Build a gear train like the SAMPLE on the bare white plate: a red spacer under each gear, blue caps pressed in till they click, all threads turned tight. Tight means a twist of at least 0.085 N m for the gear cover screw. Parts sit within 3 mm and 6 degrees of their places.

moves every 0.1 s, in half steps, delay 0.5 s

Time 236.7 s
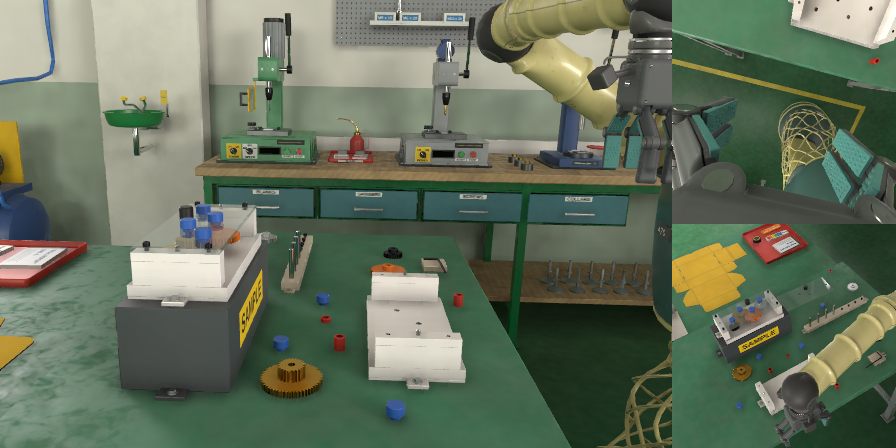C515 R601529442500600501509499600112e584478561

hold
B504500503
B516500510
B530500518
B542501525
R496502498 B551501531
B555502533
B554502533
B549501528
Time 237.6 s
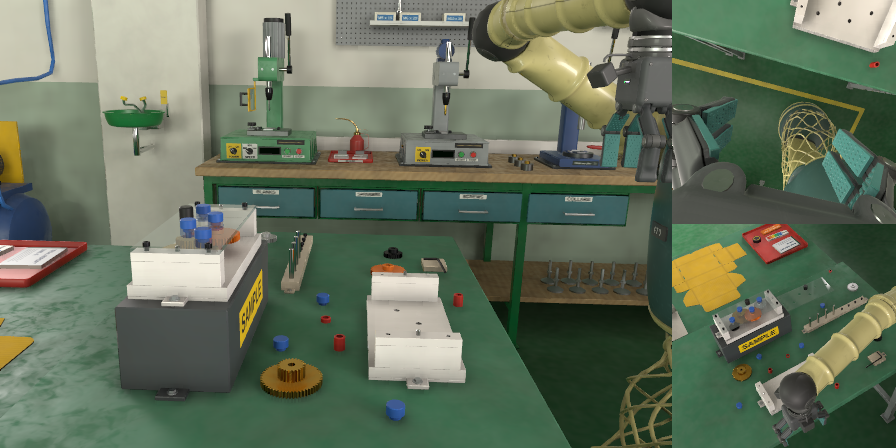C515 R599529440499600501507499600112e581477559

B539501522
B526501516
R506498501 B512500507
hold
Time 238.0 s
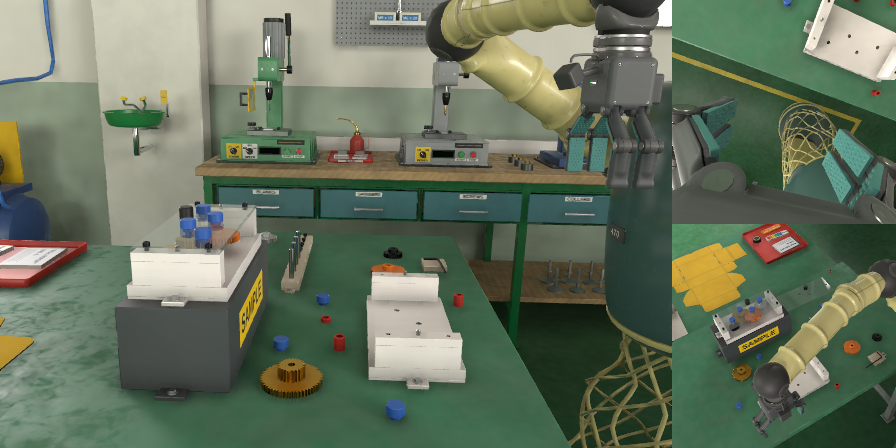C515 R582529429499600501496499600112e550478545

hold
hold
hold
R500500500
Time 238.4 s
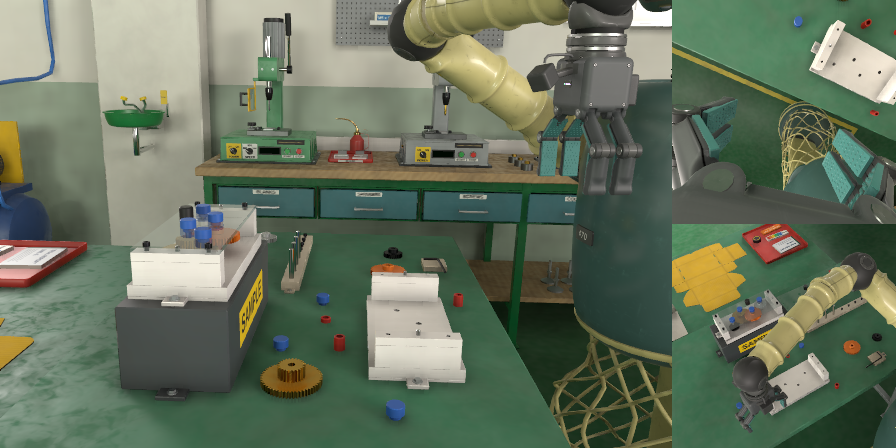C515 R574530424500600501491499600112e537478538

hold
hold
hold
R486506515500500500460
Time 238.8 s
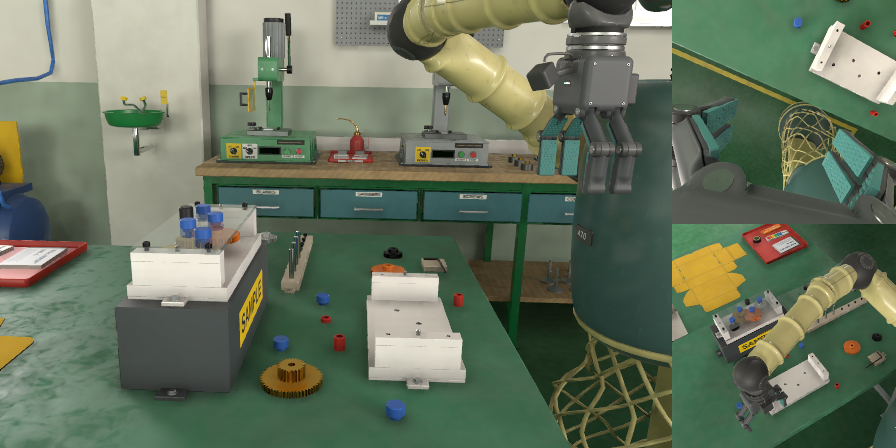C515 R574529424499600501491499600112e537478538

R470514534500502500460
R451522555500502500460
R438526568500502500460
R434528573500502500460
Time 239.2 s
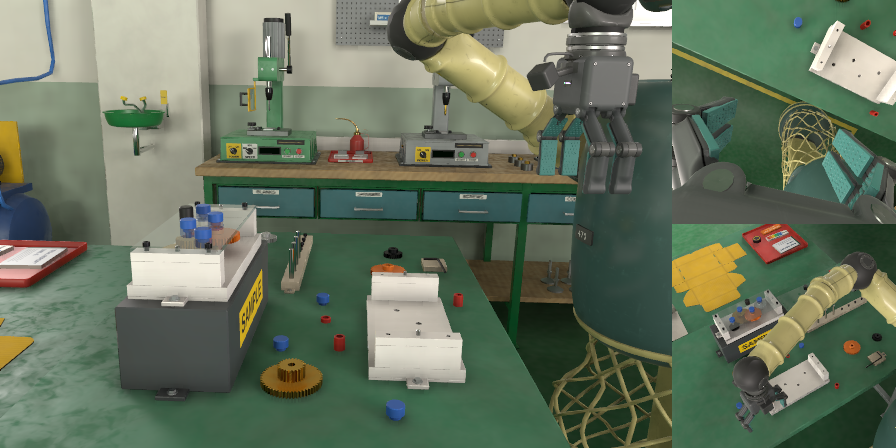C515 R574529424499600501491499600112e537478538

R432530573500502500462
R432530573
R432530575502502500500
R432530575502504500500
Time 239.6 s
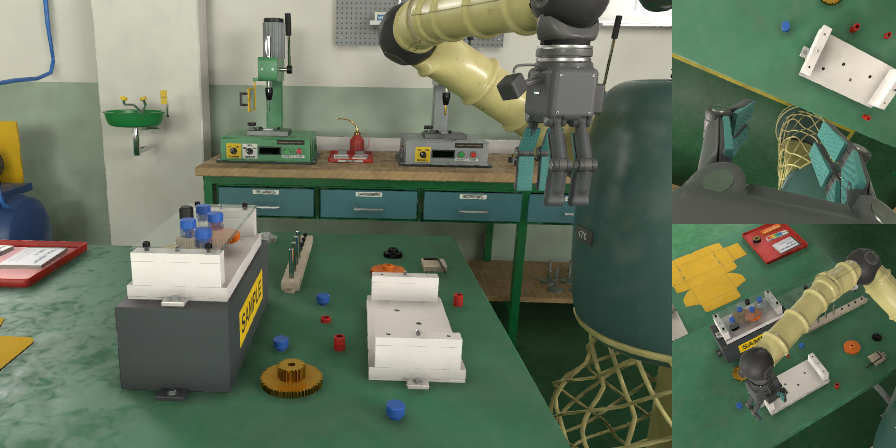C515 R566533433499600500492499600075e534480546

R432530575
R432530575502502500500
R432530575
R432530573500502500500
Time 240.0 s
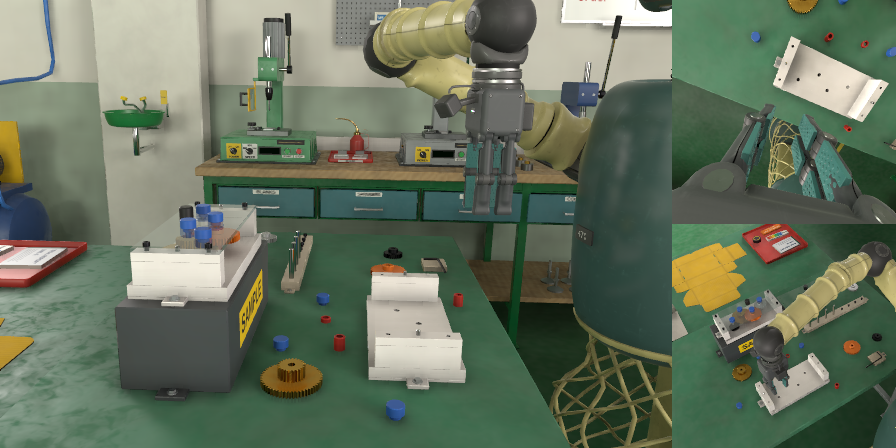C515 R551540449499600500493500600034e527486565

R432530573500504500500
R432530575
R432530575502502500500e505532571
R434530573502504500500e505536567
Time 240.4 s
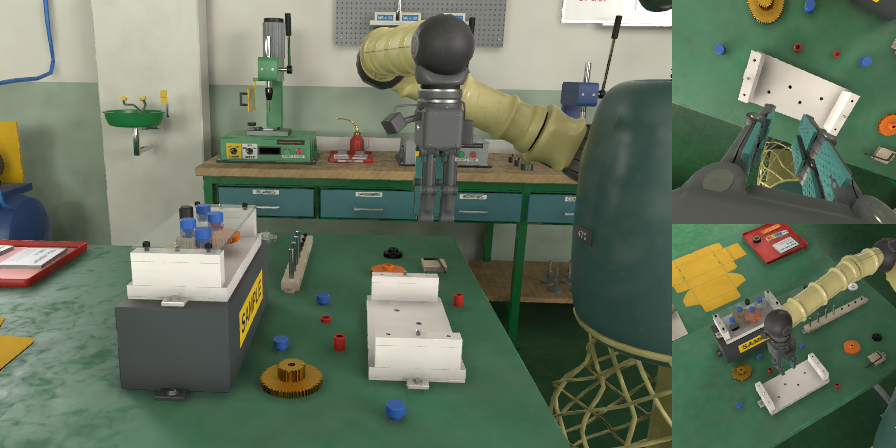C515 R536546466500600500495500600034e525492583

R432530573
R432530573500502500500
R432530573500502500500
R432530575
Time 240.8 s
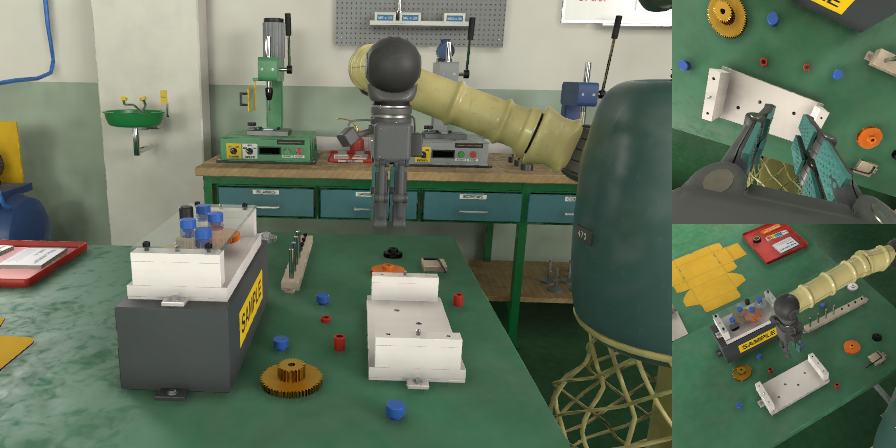C515 R520553483500600500497500600034e525499601

R432530573502502500500
R432530573502504500500
R432530573e514528546
R434530573500502502500e513530542
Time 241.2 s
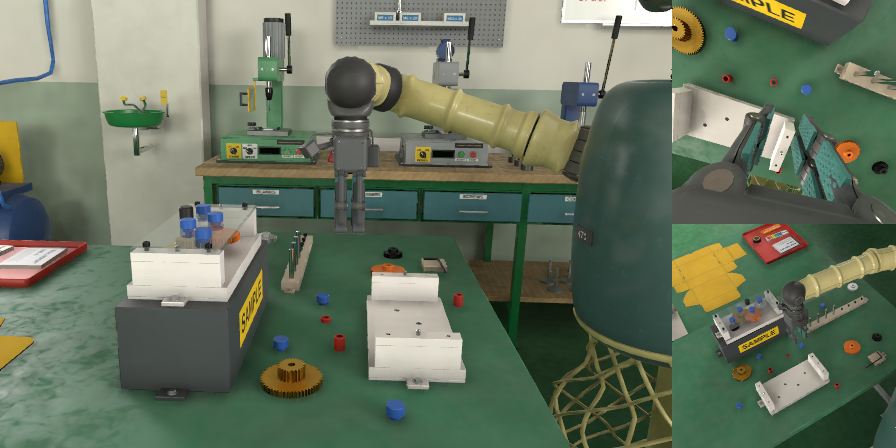C515 R505560499501600500499500600034e526507616

R437530570e512524536
R448522556502502502500e510516527
R465516539
R483508519
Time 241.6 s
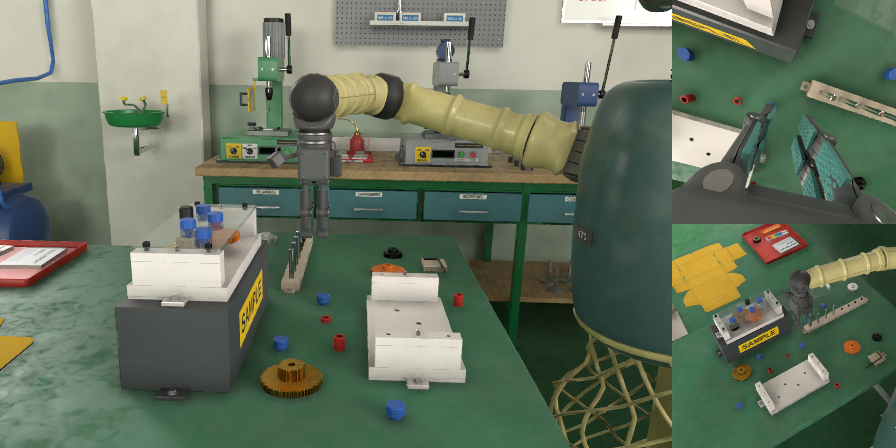C515 R489567515501600500501500600034e530512627

R495502505
hold
hold
hold
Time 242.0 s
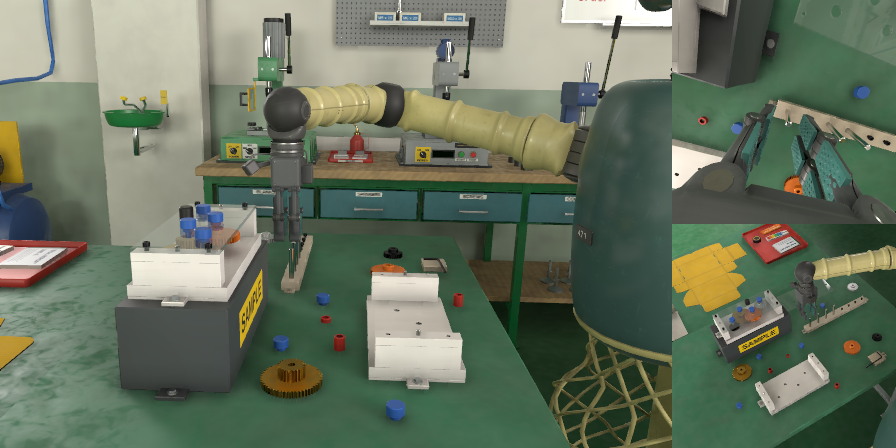C515 R477572529500600500502500600034e532518635

hold
R500512498
R500526498500502500492
R500534498
R500534498500500500500
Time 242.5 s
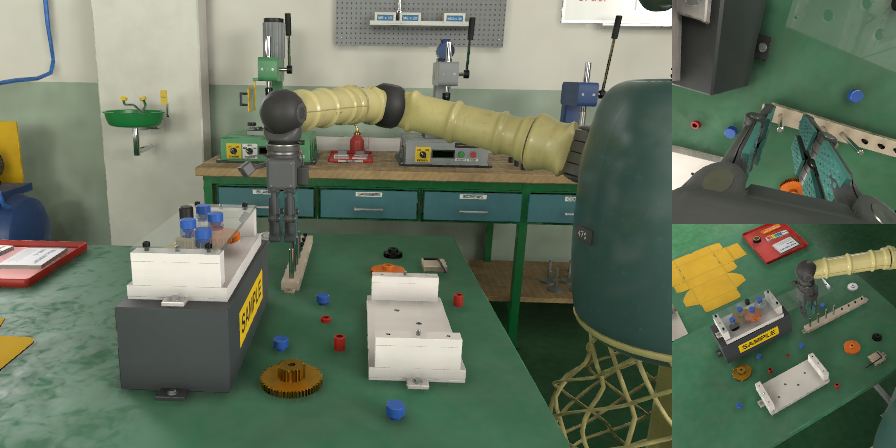C515 R475573531500600500502500600034e533518636

R502532498
R502526500
R502516500
hold
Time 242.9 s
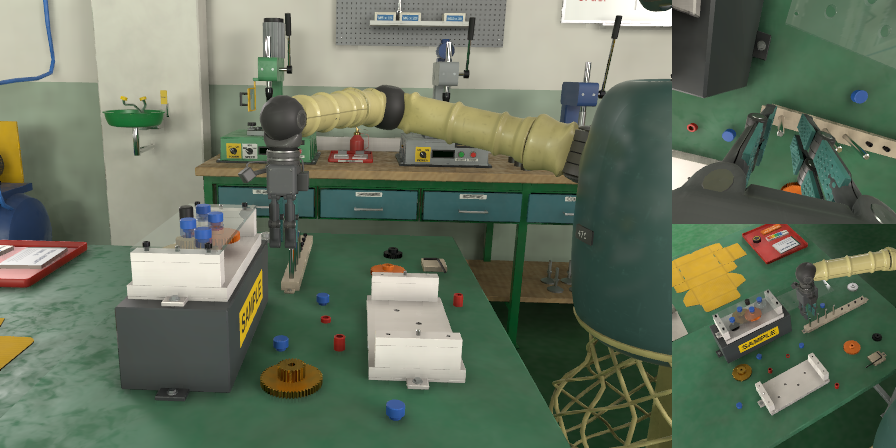C515 R475578531500600501503499600026e532520636

hold
R500498498500500500474
hold
hold
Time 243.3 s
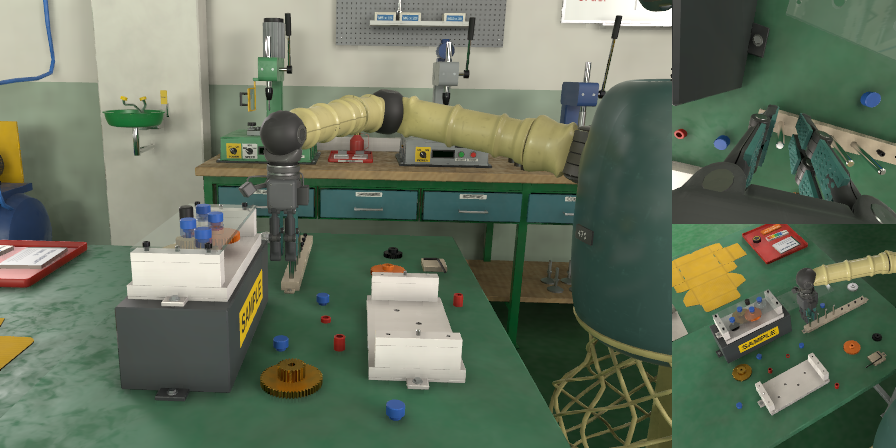C515 R475584531500600501503499600026e532522636

hold
hold
hold
R500478500
R500454498
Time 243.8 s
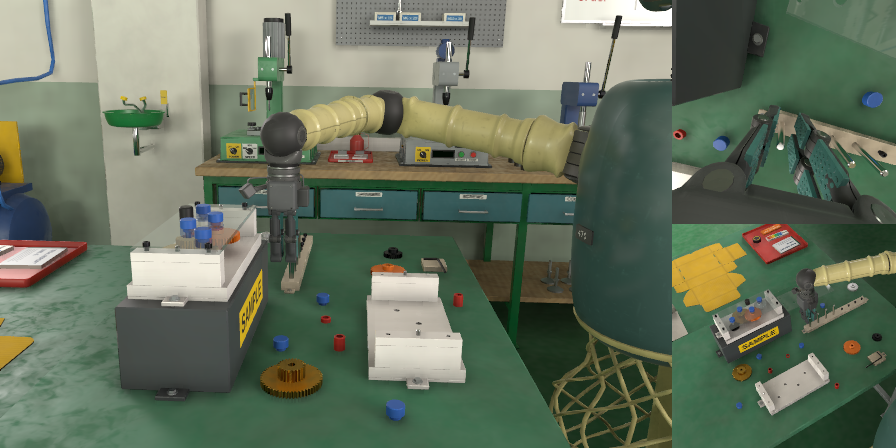C515 R475584531500600501503499600014e532523636

R506434491e501476494
R515430479
R532446456
R548468433
R557488421
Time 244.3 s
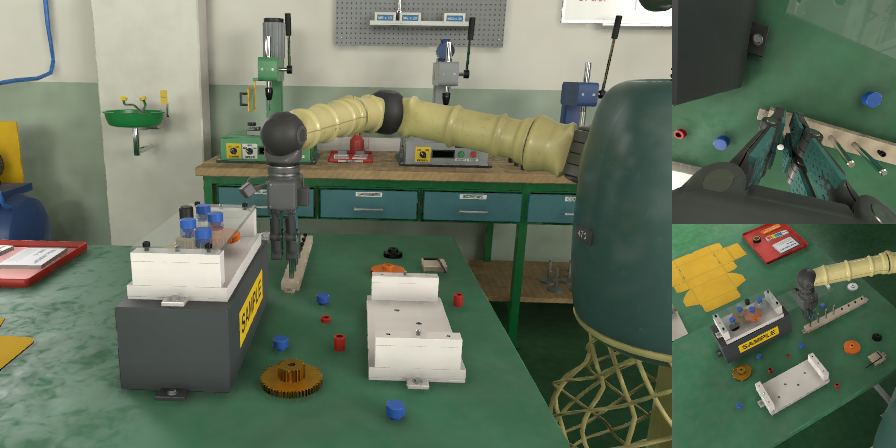C515 R475582531500600500503500600009e532522636

R560502417
R560508417e477500448
R560508417
R562510418
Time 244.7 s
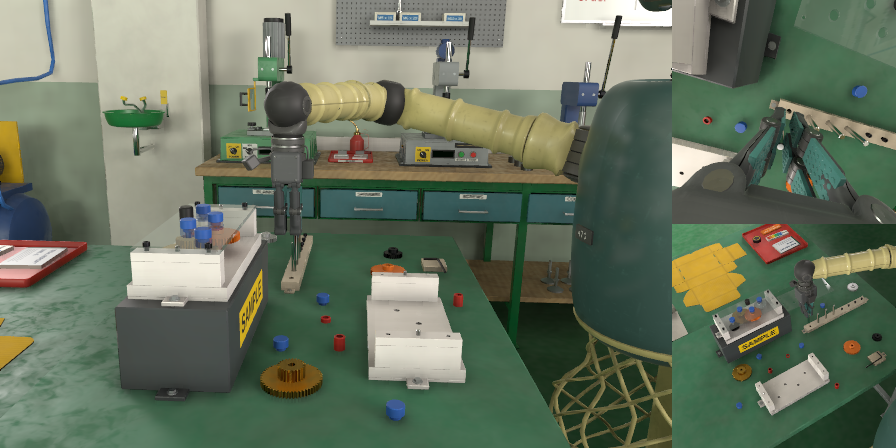C515 R479569526500600500503500600009e532516633

R560508417
R560508417
R560508417
R559508419e483500431
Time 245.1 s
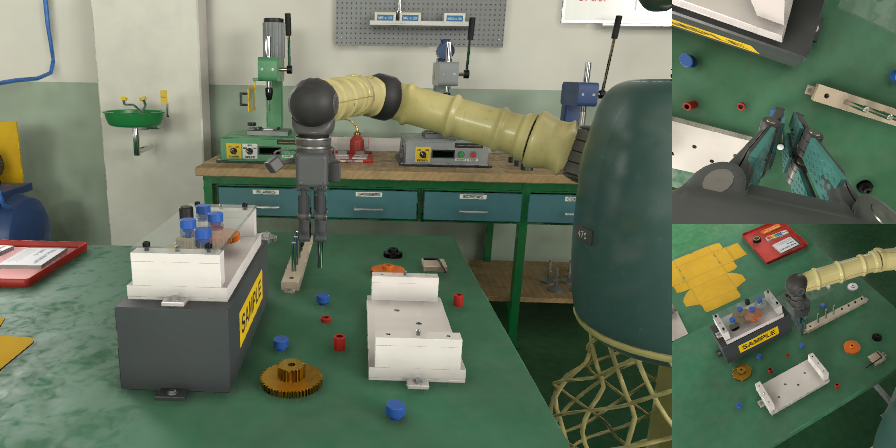C515 R492568508500600501503499600009e527513622

R562506418
R562508418
R560508417
R559508421
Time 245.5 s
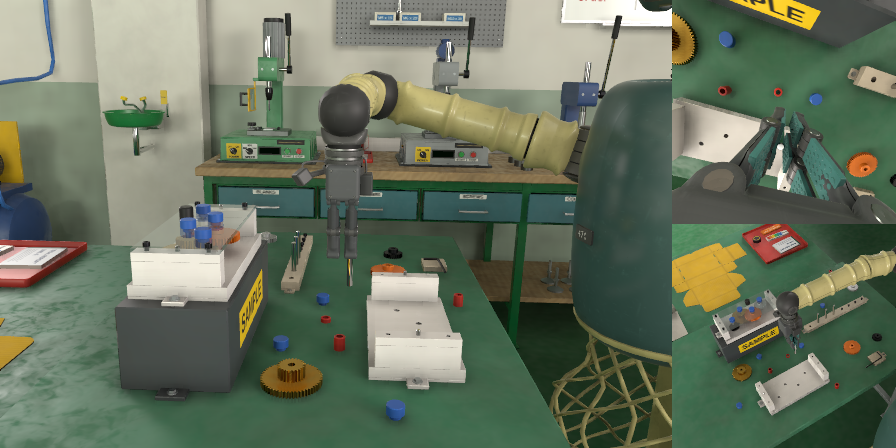C515 R506570490500600501503499600009e523511608

R556508426
R545506438
R532504456
R517502477
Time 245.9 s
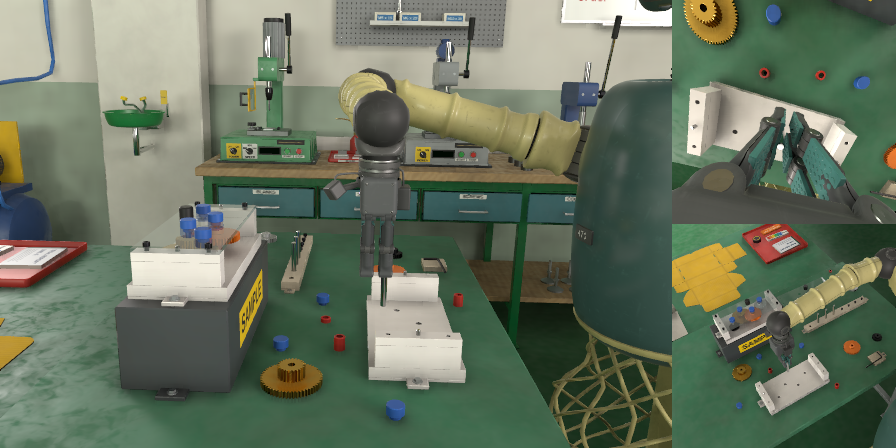C515 R519572472500600501503499600009e520510591

hold
hold
hold
R500514498
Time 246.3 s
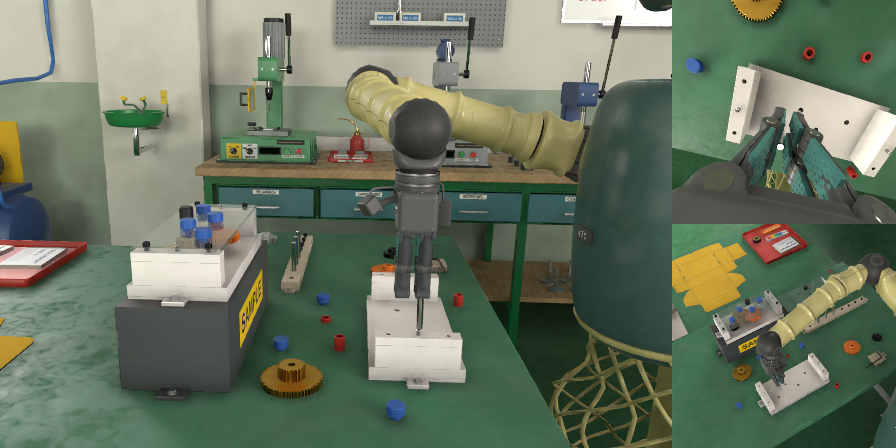C515 R531574455500600501503499600009e519508574

R501528496e494524499
R500528498e494524499
R500520500e498510502
R502514500e498506500
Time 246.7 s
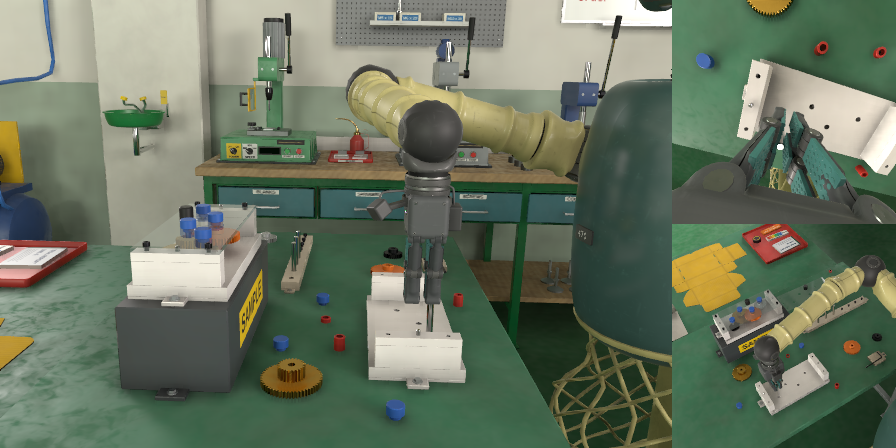C515 R533574453500600501503499600009e519508571

R502516498
R500520500
R500522500
R502512500
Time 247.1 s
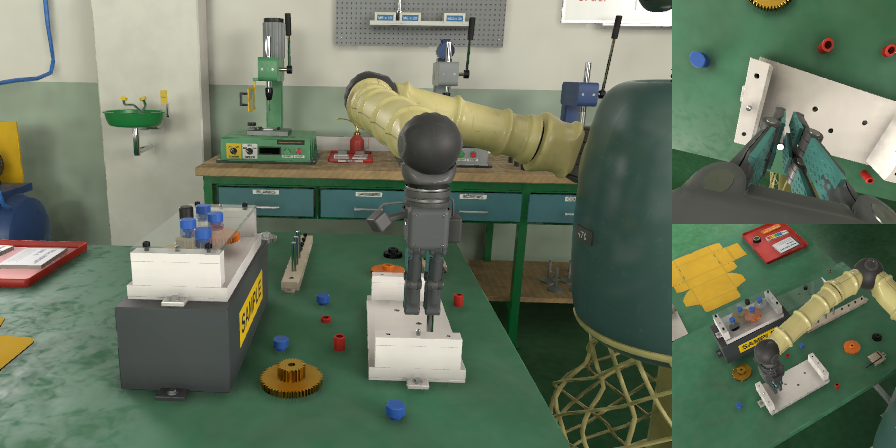C515 R533580452500600501503499600009e518512571

hold
hold
R500502500500500498515
hold
